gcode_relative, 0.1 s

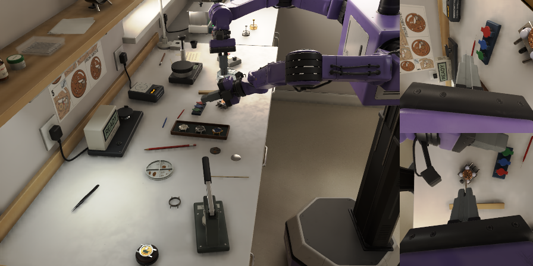R 560 -115 1017, -5 42 -91, 99 12 0, 2. L 631 -8 963, 91 -13 -39, -37 17 -91, 0. Base. Camera 572 1195 1674, 6 -81 -58, -100 -4 -4

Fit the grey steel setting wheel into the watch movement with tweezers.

T1 G91 G1 X0.0 Y0.0 Z0.0 A0.0 B0.0 C0.0 S0.0
